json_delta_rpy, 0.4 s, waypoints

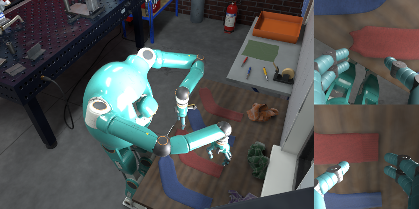R 556 -35 887, 1 0 -100, 100 -6 1, 56, tips 0 -37 145, 12 36 146, -12 36 146. L 293 126 885, 0 1 -100, 51 -86 0, 56, tips 0 37 145, 12 -36 146, -12 -36 146. Base. Camera 659 -871 2078, -33 63 -70, 90 42 -4

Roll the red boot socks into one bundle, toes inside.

{"right": {"position": {"x": -14.5, "y": -1.6, "z": -87.5}, "rotation": {"roll": 0.0, "pitch": 0.0, "yaw": 0.1}, "thumb": {"thumb_x": 0.0, "thumb_y": -0.3, "thumb_z": 0.0}, "index": {"index_x": 0.0, "index_y": 0.4, "index_z": 0.0}, "middle": {"middle_x": 0.0, "middle_y": 0.4, "middle_z": 0.0}}, "left": {"position": {"x": 8.9, "y": -14.0, "z": -87.4}, "rotation": {"roll": 0.0, "pitch": 0.1, "yaw": 0.0}, "grip": 0.45, "thumb": {"thumb_x": 0.0, "thumb_y": 0.4, "thumb_z": 0.1}, "index": {"index_x": 0.0, "index_y": -0.4, "index_z": 0.0}, "middle": {"middle_x": 0.0, "middle_y": -0.4, "middle_z": 0.0}}, "base": {"forward": -0.1, "left": 0.0, "turn_left": 0.0}}
